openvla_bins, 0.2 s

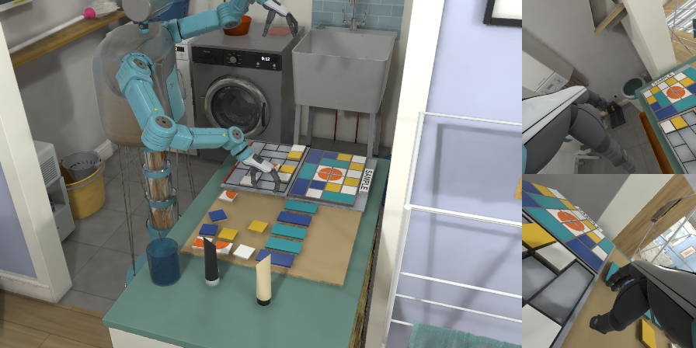R 16 46 1879, 9 86 50, 93 10 -35, 63, tips 15 8 124, 21 86 126, 4 86 126. L 72 -548 2014, 1 85 52, -100 -1 4, 96, tips 15 12 123, 21 -106 124, 4 -106 125. Base. Camera 1084, -1 -85 -52

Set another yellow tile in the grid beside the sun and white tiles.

121 153 88 130 128 133 168 128 128 128 128 128 128 128 128 128 128 128 128 128 128 128 255 128 128 128 128 128 128 128 128 128 128 128 128
